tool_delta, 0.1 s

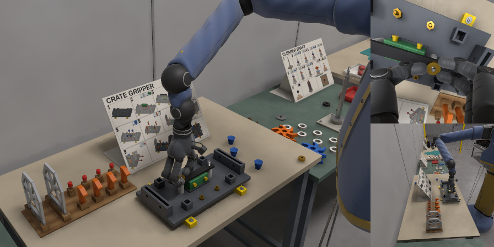R -2 828 1059, -1 100 0, -56 0 -83, 19, tips 0 -21 159, 15 20 160, -15 20 161. Base. Camera 919, 1 50 86, 100 -1 0

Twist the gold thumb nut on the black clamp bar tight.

R500501500500500502501t500496500i500495500m500499499
